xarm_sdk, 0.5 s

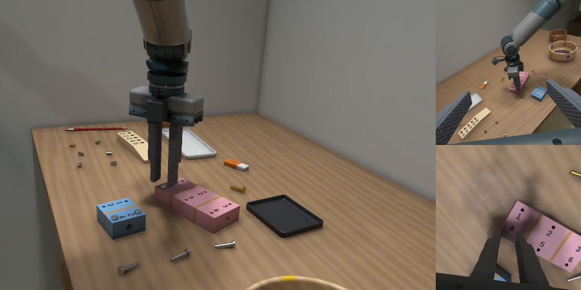R 658 -462 57, 0 0 -100, 0 -100 0, 26. L 602 -125 414, 20 -86 -47, -98 -19 -7, 128. Camera 11 -798 392, 89 32 -34, 36 -93 7
right.set_servo_cartesian([658.0, -461.7, 56.9, -180.0, -0.1, -0.2])
right.set_gripper_position(170)
left.set_servo_cartesian([602.4, -124.9, 414.0, -171.5, -61.7, -86.6])
left.set_gripper_position(850)

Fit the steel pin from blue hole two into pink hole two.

right.set_servo_cartesian([565.0, -468.1, 71.5, -180.0, -0.1, -0.2])
left.set_servo_cartesian([601.7, -124.9, 414.4, -171.3, -61.7, -86.8])
